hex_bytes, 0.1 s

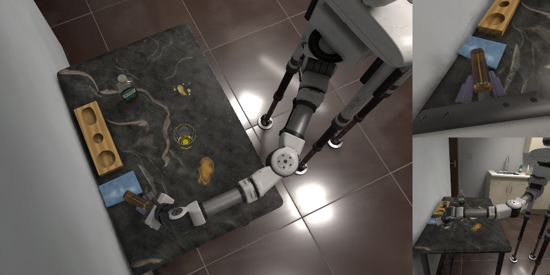R -198 1304 221, -63 69 34, 47 0 88, 35. Base. Camera 2102, 2 94 34, 100 -2 0

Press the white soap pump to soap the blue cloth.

7F48177AA7E871C816C65800800800
